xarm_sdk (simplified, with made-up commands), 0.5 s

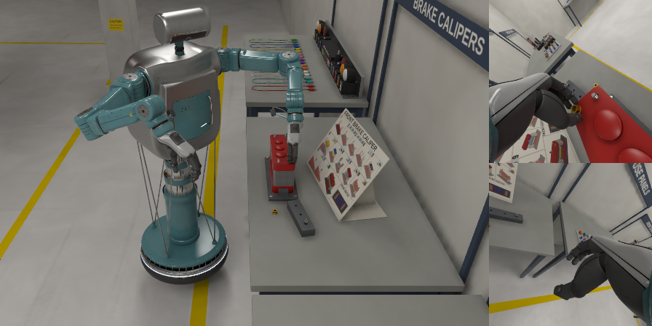R 578 -392 318, 0 0 -100, 98 17 0, 59, tips 15 10 125, 24 84 125, 6 84 125. L 595 109 169, 2 0 -100, -71 70 -1, 19, tips 16 -29 124, 24 -63 125, 6 -63 124. Base. Camera 1511 -1087 1074, -59 61 -53, 71 70 1
right.set_servo_cartesian([577.7, -392.4, 318.3, 179.9, -0.2, 100.0])
right.set_gripper_position(525)
right.move_thumb(15.3, 9.7, 124.5)
right.move_index(24.0, 83.9, 125.2)
right.move_middle(6.1, 84.1, 125.1)
left.set_servo_cartesian([595.4, 108.5, 168.8, -179.2, 0.9, -134.7])
left.set_gripper_position(172)
left.move_thumb(15.8, -28.6, 124.2)
left.move_index(23.9, -62.9, 124.9)
left.move_middle(5.6, -63.1, 124.4)
base.move(0.0, 0.0, 0.0)

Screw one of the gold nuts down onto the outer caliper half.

right.set_servo_cartesian([577.7, -392.7, 318.2, 179.9, -0.2, 100.0])
right.set_gripper_position(520)
right.move_thumb(15.3, 10.4, 124.7)
right.move_index(24.0, 83.7, 125.2)
right.move_middle(6.6, 84.1, 125.1)
left.set_servo_cartesian([605.5, 96.7, 170.6, -180.0, -0.3, -134.7])
left.set_gripper_position(187)
left.move_thumb(14.8, -28.6, 124.2)
left.move_index(23.9, -65.2, 124.9)
left.move_middle(6.6, -65.1, 125.4)
base.move(0.1, 0.2, 0.0)
